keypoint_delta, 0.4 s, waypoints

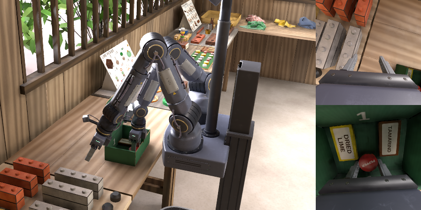R -53 1010 1644, -7 100 2, 27 0 96, 54. L -233 892 1402, -43 90 5, 11 0 99, 66. Base. Camera 1030, 2 42 91, 100 -6 0

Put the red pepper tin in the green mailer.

R500501500496499486505499515 L500500500500500500500500500
